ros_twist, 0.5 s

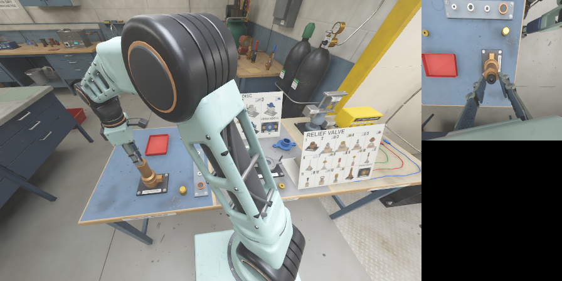R 383 383 1118, 0 0 -100, -96 -29 0, 36. Base. Camera 0 126 1575, 69 -8 -72, -11 -99 0

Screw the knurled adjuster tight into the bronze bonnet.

twist: {linear: {x: 0.001, y: 0.001, z: 0.001}, angular: {x: 0.00, y: 0.00, z: 2.00}}
gripper: {position: 0.036}
cmd_vel: {linear: {x: 0.000, y: 0.000}, angular: {z: 0.000}}
